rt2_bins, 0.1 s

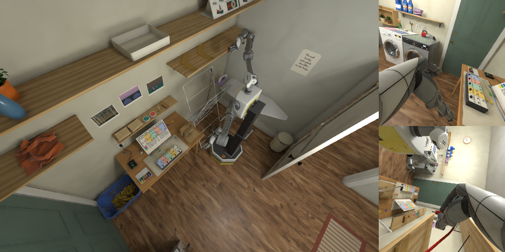R 449 -97 1756, 58 60 -55, -71 71 3, 0, tips 18 41 122, 19 61 123, 7 48 68, -11 46 60. L 119 580 1045, 59 47 -66, 59 -81 -5, 104, tips 9 10 133, 25 -112 135, 6 -113 135, -11 -113 131. Base. Camera -309 1255 2603, 38 -39 -84, -71 -70 0

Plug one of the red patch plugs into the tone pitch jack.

0 128 129 128 128 128 128 255 128 128 128 128 128 128 128 128 128 128 128 128 128 128 128 128 128 128 0 128 128 128 128 128 128 128 128 128 128 128 128 118 147 128
